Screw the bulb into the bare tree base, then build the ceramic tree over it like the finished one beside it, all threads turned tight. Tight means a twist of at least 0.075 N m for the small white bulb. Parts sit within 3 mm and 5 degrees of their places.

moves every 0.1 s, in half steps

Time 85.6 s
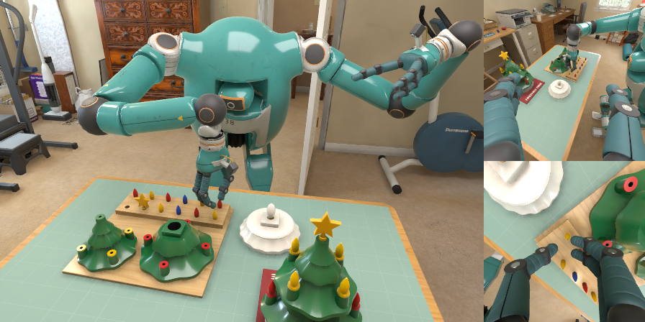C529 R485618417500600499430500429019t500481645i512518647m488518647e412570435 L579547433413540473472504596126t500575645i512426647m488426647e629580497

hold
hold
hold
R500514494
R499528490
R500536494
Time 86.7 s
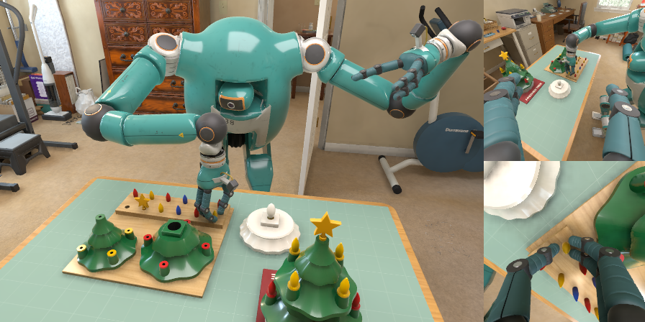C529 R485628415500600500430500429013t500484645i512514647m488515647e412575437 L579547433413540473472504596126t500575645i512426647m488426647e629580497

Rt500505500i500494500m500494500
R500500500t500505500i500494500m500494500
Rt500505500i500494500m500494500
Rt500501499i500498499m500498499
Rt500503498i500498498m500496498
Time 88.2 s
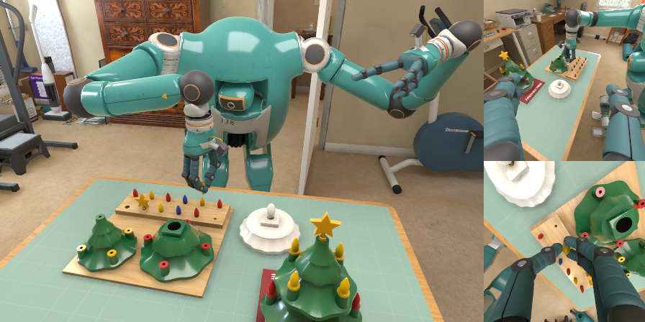C529 R476603411500600499439499421002t500489646i512507647m488510647e407558434 L579547433413540473472504596126t500575645i512426647m488426647e629580496

R425460463500468500500
R421480463500466500500
R420492461500466500500
R420496461500466500500
R420500461499466503500
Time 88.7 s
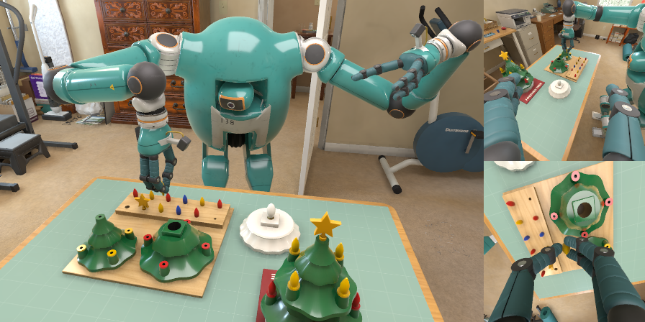C529 R456598402501600500464501407002t500489646i512507647m488510647e393552441 L579547433413540473472504596126t500575645i512426647m488426647e629580497

R420500461499466503500
R420500461498466501500
R420500461498466501500
R420500461498466501500
R420500461498464501500
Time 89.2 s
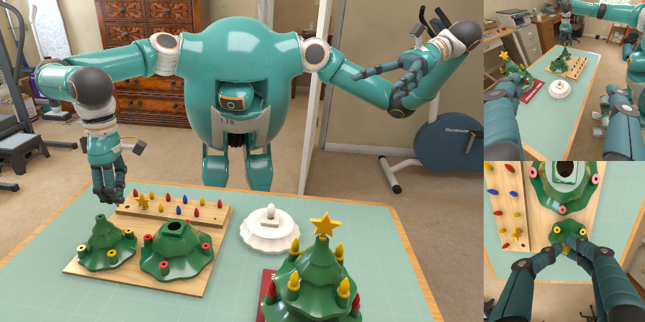C529 R432598390500600500499500400002t500489646i512507647m488510647e385550447 L579547433413540473472504596126t500575645i512426647m488426647e629580497

R420502461498464501500e487486511
R422506462499466503500
R433526467499472503500
R446548476500478500500
R470550485500486500500
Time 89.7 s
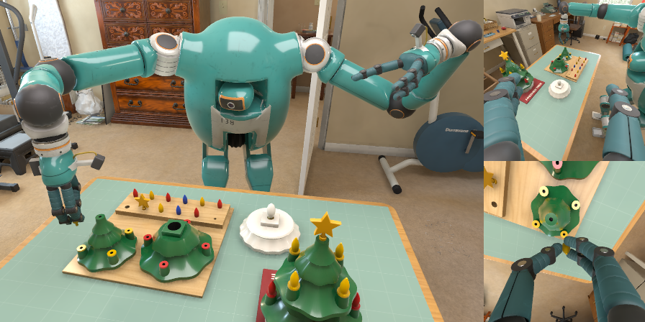C529 R414606381500600500525500403002t500489646i512507647m488510647e383550450 L579547433413540473472504596126t500575645i512426647m488426647e629580497

R490540495
R500522500
hold
hold
R500500500
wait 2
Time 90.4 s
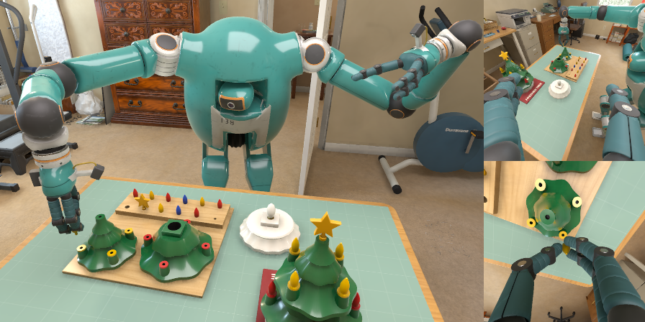C529 R413610381500600500526500403002t500489646i512507647m488510647e383552450 L579547433413540473472504596126t500575645i512426647m488426647e629580496

R498512501
R497526503
R497532503
R497534503
R497534503
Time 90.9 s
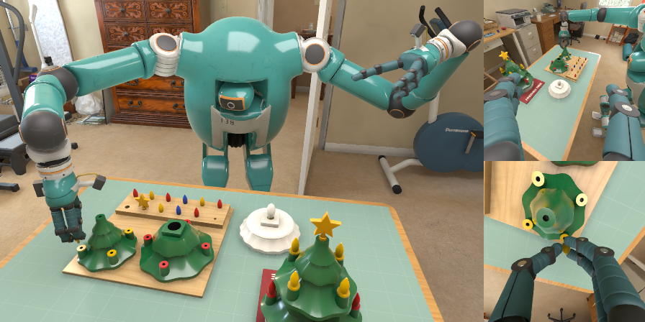C529 R413617382500600500526500403002t500489646i512507647m488510647e383555450 L579547433413540473472504596126t500575645i512426647m488426647e629580497

R500528500
R500520500
R500516500
R500512500
R500510500
